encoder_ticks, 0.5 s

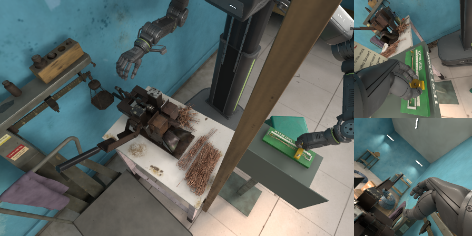R joints 2 12 -21 118 -6 -38 17, 535 -83 286, 64 18 -74, 72 20 67, 35, tips 12 15 105, 18 63 106, 3 63 105, -10 64 102, -23 65 92. L joints -47 45 36 75 98 -70 -106, 152 560 79, -6 9 -99, -60 79 11, 19, tips 14 -22 104, 20 -54 105, 5 -54 105, -8 -36 47, -18 -35 43. Torso joints 859. Base. Camera 772 460 925, -33 -38 -87, -73 69 -2
2069,2186,1808,3394,1985,1618,2245,35,12,15,105,18,63,106,3,63,105,-10,64,102,-23,65,92,1512,2561,2459,2899,3161,1250,837,19,14,-22,104,20,-54,105,5,-54,105,-8,-36,47,-18,-35,43,859,0,0,2048

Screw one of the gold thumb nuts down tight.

2070,2187,1808,3395,1986,1616,2245,36,12,15,104,18,64,105,3,63,105,-10,63,102,-23,65,92,1510,2613,2409,2868,3205,1229,735,26,14,-18,105,20,-57,105,5,-58,105,-8,-36,47,-18,-34,43,859,0,0,2048
